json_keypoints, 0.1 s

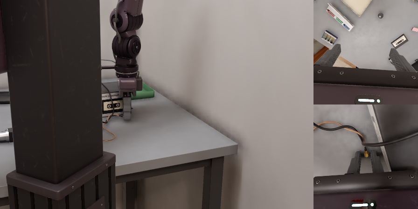R 89 -530 814, 0 0 -100, 59 -81 0, 22. L 512 -1 1141, 0 0 -100, 0 -100 0, 110. Base. Camera -587 548 1265, 45 -84 -31, -88 -48 2
{"right": {"points": [89.3, -530.6, 934.2, 77.1, -513.6, 814.3, 101.6, -547.2, 814.2]}, "left": {"points": [512.2, -1.5, 1261.4, 511.9, -66.3, 1141.3, 512.0, 63.7, 1141.6]}, "base": [0.0, 0.0, 0.000]}

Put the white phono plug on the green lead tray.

{"right": {"points": [88.8, -531.0, 934.4, 82.9, -522.8, 814.4, 94.7, -539.0, 814.4]}, "left": {"points": [512.1, -1.0, 1261.4, 511.9, -65.9, 1141.3, 511.9, 64.1, 1141.4]}, "base": [0.1, 0.0, 0.000]}
